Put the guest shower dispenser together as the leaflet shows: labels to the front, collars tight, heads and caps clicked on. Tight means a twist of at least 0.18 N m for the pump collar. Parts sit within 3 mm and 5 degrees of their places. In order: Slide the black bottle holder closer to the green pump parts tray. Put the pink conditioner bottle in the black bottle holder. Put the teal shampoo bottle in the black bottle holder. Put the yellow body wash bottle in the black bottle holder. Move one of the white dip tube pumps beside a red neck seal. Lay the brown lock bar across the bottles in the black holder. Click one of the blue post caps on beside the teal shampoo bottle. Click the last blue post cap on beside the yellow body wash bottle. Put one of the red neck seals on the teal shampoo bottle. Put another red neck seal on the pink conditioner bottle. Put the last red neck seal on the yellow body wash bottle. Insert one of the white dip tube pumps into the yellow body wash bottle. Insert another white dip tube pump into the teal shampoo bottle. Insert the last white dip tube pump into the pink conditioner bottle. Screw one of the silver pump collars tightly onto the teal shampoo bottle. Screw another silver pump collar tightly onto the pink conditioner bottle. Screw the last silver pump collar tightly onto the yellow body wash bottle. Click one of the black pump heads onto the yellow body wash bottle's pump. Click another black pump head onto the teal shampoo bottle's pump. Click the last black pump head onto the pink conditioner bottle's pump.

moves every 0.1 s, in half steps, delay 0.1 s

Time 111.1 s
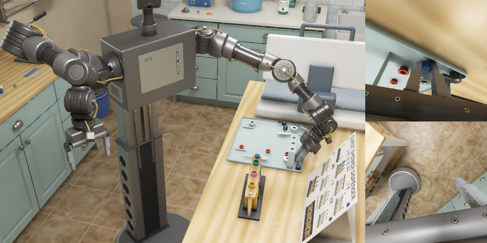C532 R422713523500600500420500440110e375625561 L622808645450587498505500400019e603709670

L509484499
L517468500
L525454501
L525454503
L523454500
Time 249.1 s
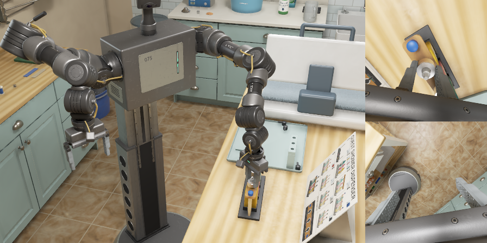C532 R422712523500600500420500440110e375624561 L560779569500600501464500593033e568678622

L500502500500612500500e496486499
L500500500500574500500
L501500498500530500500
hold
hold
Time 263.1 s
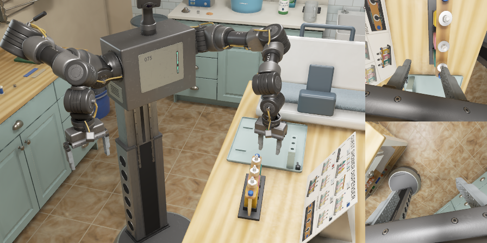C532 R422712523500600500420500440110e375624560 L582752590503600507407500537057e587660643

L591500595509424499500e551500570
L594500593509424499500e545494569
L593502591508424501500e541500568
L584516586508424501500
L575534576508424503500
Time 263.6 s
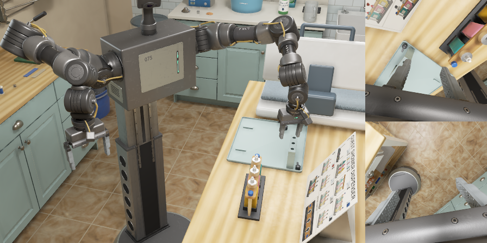C532 R422712523500600500420500440110e375625560 L605752612495599514404500471057e599661660

L562556563508424503500
L554576551507424505500
L541600540507424505500
L533614533504424506500
L527620527502426505500
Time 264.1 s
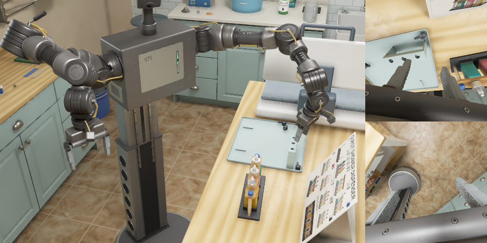C532 R422712523500600500420500440110e375625561 L619770626482598513443500418057e605679668

L525616524502430505500
L515592516501450503500
L505562508499472502500
L499534502500488500500
L497520501500494500500
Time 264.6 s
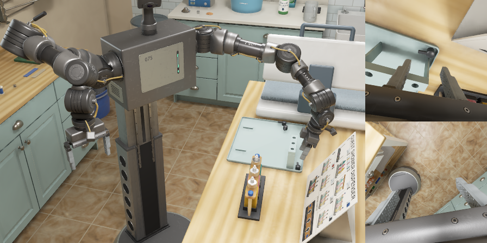C532 R422712523500600500420500440110e375625561 L623793631474597505483500401057e605696669

hold
L500504500
hold
L500500500500500500500
hold
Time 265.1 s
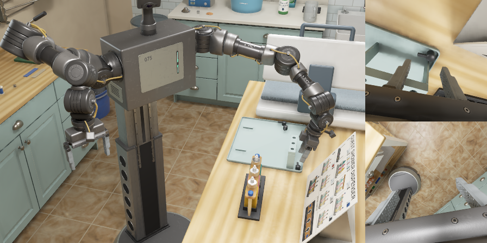C532 R422712523500600500420500440110e375625560 L623795631474597504485500401057e605697669

L497510501
L492528504500502500500
L488542504
L489544502498502499500
L490540503
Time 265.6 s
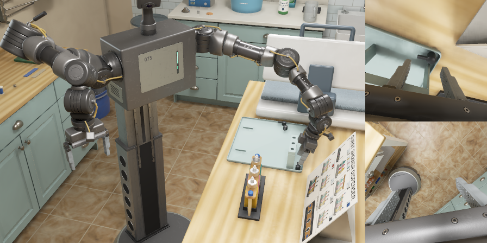C532 R422712523500600500420500440110e375625560 L621801631474596505484500401057e604701669

L492534504
L493524502
hold
hold
hold
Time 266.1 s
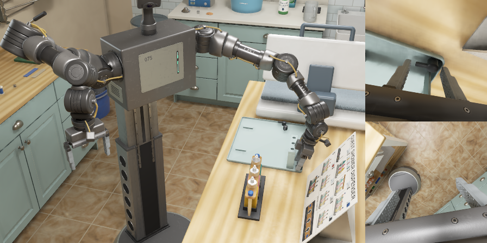C532 R422712523500600500420500440110e375625560 L619807632475597504484500401057e603704669

L500500500500500500473
hold
hold
hold
hold
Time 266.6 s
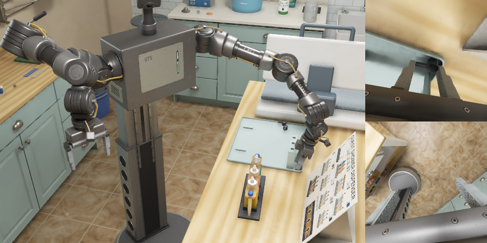C532 R422712523500600500420500440110e375625560 L619807632475597504484500401041e603704669

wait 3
L504482499
L509466499
L513452498
L511452498
L510450495
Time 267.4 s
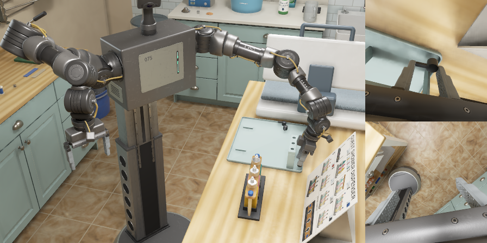C532 R422712523500600500420500440110e375625560 L622799631475597504484500401041e605699670

L508450490500496500500
L497444473500486500500
L482436451500472500500
L467426426502460501500
L459420413502454501500e494458476
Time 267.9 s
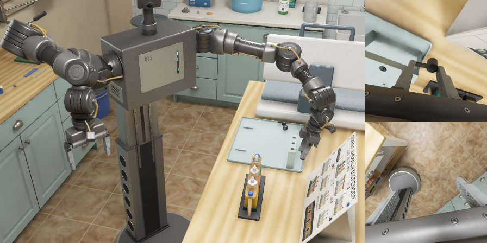C532 R422712523500600500420500440110e375625560 L619784622475597500501500400041e606691670

L456414405500450500500e494452476
L454414405500448500500e492452474
L450422410500448500500e491456473
L441434415500448500500e488468474
L429448419500448500500e492482476
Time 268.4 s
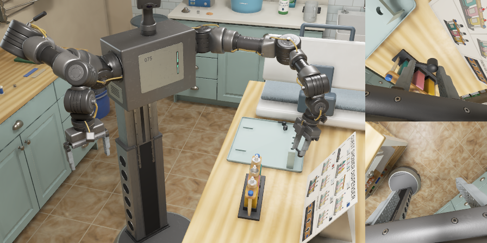C532 R422712523500600500420500440110e375625561 L607764599478597489544500410041e603680663

L418466426500448500500
L404482429500448500500
L394496434500448500500
Re499500502 L386502438500448500500e475512457
L385504441500448500500e468500446
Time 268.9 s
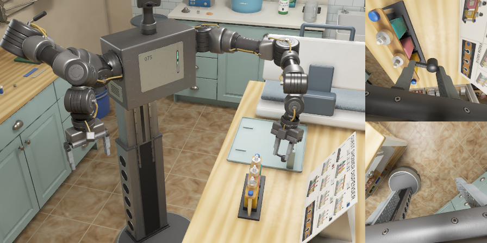C532 R422712523500600500420500440110e375624560 L580760580486597480581500442041e599682654

L385504441499448502500e461502437
L389504443499450502500e453508430
L414504456500462500500
L443504471500474500500
L469502485500486500500
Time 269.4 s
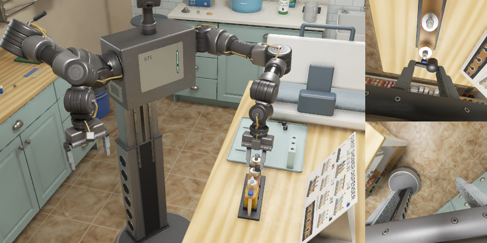C532 R422713522500600500420500440110e375624560 L558761569493597477596500472041e589683640

L484500492500492500500
L492500497500496500500
hold
hold
hold
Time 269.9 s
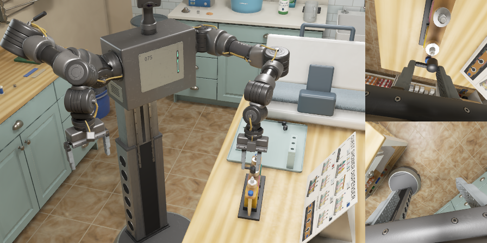C532 R422712523500600500420500440110e375624560 L557761568494597477597500474041e587684638

L502518501497500501500
L503534503495500502500
L503540503495500502500
L501532503
L500528500
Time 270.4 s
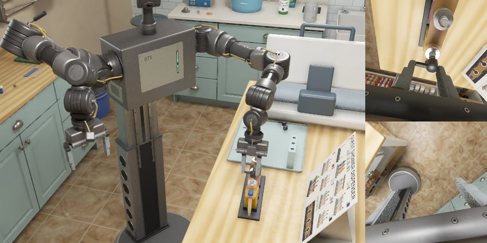C532 R422712523500600500420500440110e375624560 L557767569493596474597500474041e588689640

L500526500
L500522500
hold
L502514501
hold
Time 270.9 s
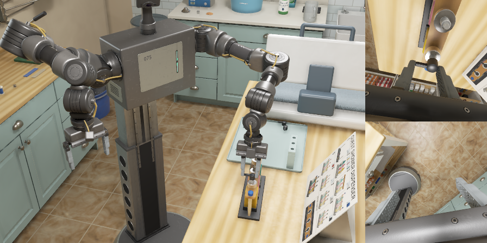C532 R422712523500600500420500440110e375624560 L557769569493596473597500474041e588690640

hold
L500508500
L500502500502500501514
L500500500502500501509
hold
L500500500500500500500
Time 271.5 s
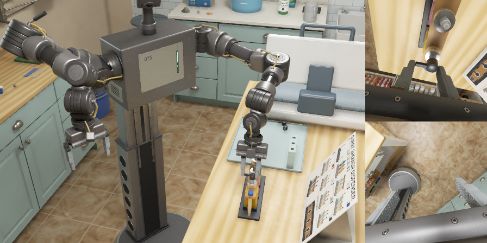C532 R422713522500600500420500440110e375624560 L557769569493596474597500474050e588690640

L499496502
L499482504500502500500
L503468510500506500507
L513474534500522500500
L525494566500540500500
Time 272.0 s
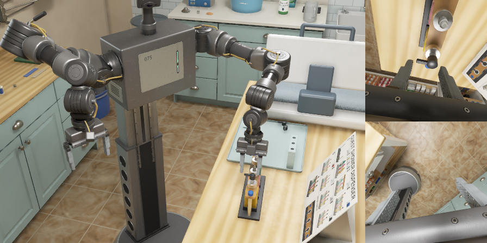C532 R422713522500600500420500440110e375624560 L558765573491596475594500465057e590687642

L539512599500558500500e560494581
L546520619500570500500
L549524628500578500500
L547524630502578501500
L547524630502578501500
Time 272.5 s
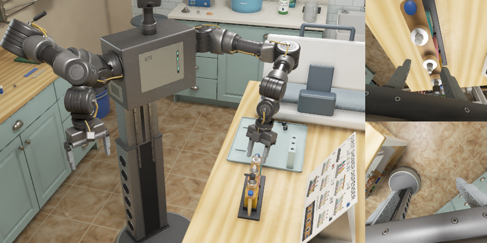C532 R422712523500600500420500440110e375624560 L570770603478596485556499417057e604687665

L549524630502578501500
L549524628502578501500
L551524631502578501500e520484575
L551524629500578500500
L553524630500578500500
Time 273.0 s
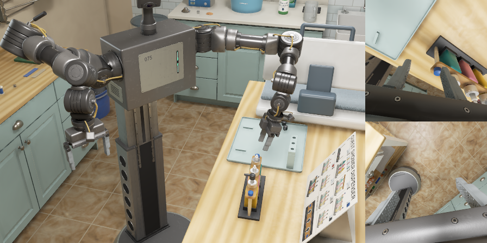C532 R422712523500600500420500440110e375624560 L581775631473596500499500400057e611685687

L553524630500578500500
L553524630501578498500
L554524628501578498500
L554524628501580498500
L554522626500578500500
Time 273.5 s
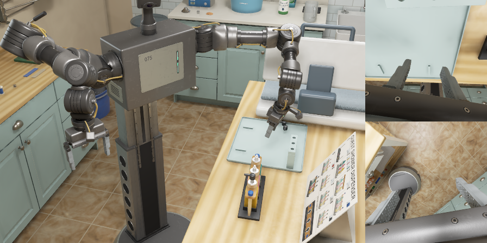C532 R422712523500600500420500440110e375624560 L594781664480597516436500423057e612685705

L554522626500578500500e497494573
L556524627501578498500
L556524627501580498500
L556522627501578498500
L557522625500578500500
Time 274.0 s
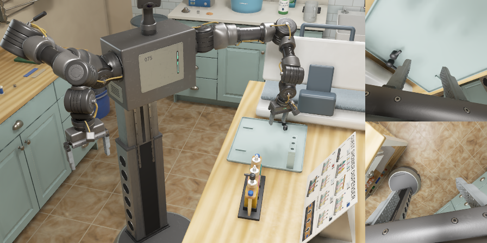C532 R422712523500600500420500440110e375624561 L609787695495597525402500480057e609685726

L555524620500576500500
L549522607500570500500
L535522579501548498500
L520522544501526498500
L510518519501512498500
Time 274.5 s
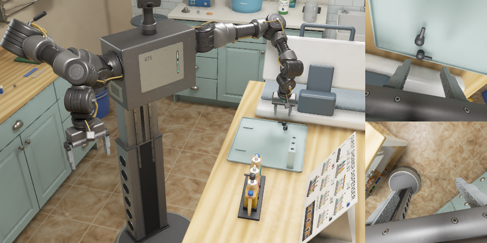C532 R422712523500600500420500440110e375624561 L619793718507597525404500528057e602687745

L505512508
L502506505500502500500
L499502502
hold
hold
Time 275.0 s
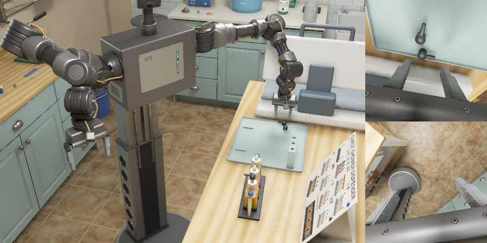C532 R422712523500600500420500440110e375624561 L619795719508597525405500530057e601688746

hold
L503518503e499508497
L505538508500502500500e503516492
L503546514e505518487
L505542510e504516489
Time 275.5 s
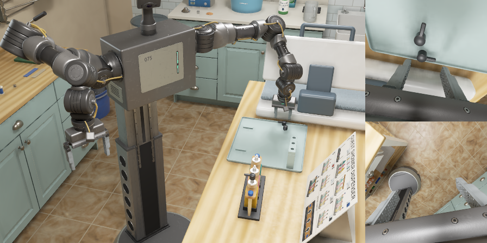C532 R422713523500600500420500440110e375625561 L620801721508597525405500531057e602690744

L503536510
L502530507
L501516504
hold
L500500500
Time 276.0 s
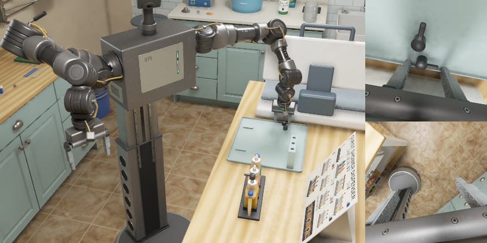C532 R422712523500600500420500440110e375625561 L621807722508597525405500531057e603692742

L500500500500500500473
hold
hold
hold
hold
hold
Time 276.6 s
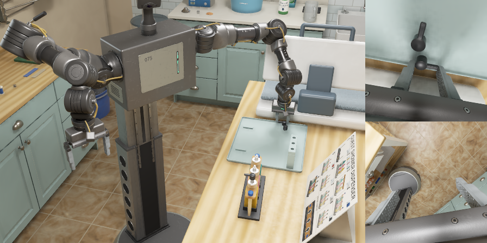C532 R422712523500600500420500440110e375625561 L621807723508597525405500531041e603692742

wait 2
L498484495
L493468483
L477458451
L461458420
L448458390502498501500
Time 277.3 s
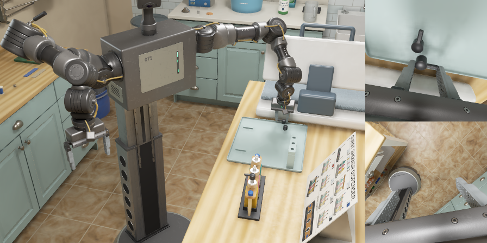C532 R422712523500600500420500440110e375624561 L617800714508597524405500531041e604691741

L446458378
L444456373502498501500
L443456375e531482377
L442456379500498500500e525466360
L442456377e516456349
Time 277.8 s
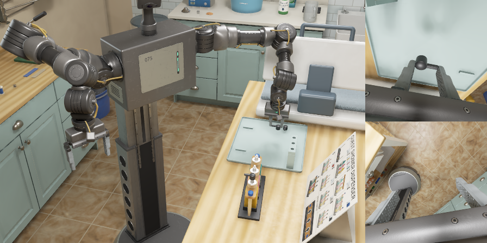C532 R422712523500600500420500440110e375624561 L603789683508597525404500530041e611688713

Re501502498 L442456377502496501500e504452346
L442456377e490458352
L442454377e477458358
L443456375500498500500e469450363
L444456378e458452370
